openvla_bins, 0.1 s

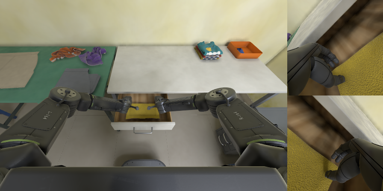R 97 66 826, 0 50 87, 0 -87 50, 30, tips 12 18 105, 18 61 106, 4 61 106, -11 59 103, -25 62 93. L -104 66 825, 0 50 87, -1 87 -50, 30, tips 12 -17 104, 18 -61 105, 3 -60 105, -11 -61 102, -24 -62 92. Base. Head 0 54. Camera 1410, 0 -58 -81

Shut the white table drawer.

128 128 127 131 128 128 110 128 128 128 128 127 128 128 128 128 128 128 128 128 128 128 128 128 127 131 127 127 107 128 128 128 128 128 128 128 128 128 128 128 128 128 128 128 128 128 128 128 128
